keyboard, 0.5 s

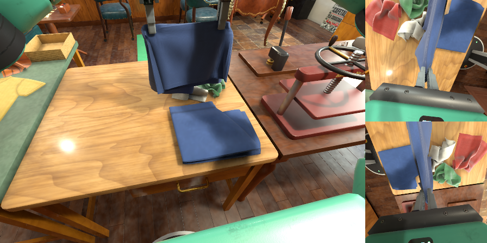R 118 189 577, 0 100 0, -21 0 98, 8. L -91 185 535, 0 100 0, 21 0 -98, 7. Base. Head -12 48. Camera 1299, 0 75 67, 100 0 0

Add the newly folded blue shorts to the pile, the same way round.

R> a1 x1 L> a1 x2 B -32 -39 -2.2
